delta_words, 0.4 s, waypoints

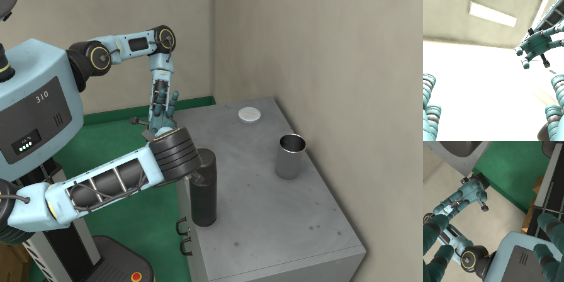R -118 542 544, -27 65 71, -64 43 -64, 90, tips 19 -53 132, 19 53 132, -19 53 132, -19 -53 132. L -126 617 739, 26 -78 -57, -11 56 -82, 112, tips 19 66 131, 19 -66 131, -19 -66 131, -19 66 131. Camera 913, 0 69 72, 100 0 0

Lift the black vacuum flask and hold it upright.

R right 13 down 8 away 1 tipnear 28 ccw 4 tipright 10 open 1t500500499i500501499m500499499r500499499 L right 4 down 110 near 40 tipnear 3 ccw 4 tipleft 49r500500500
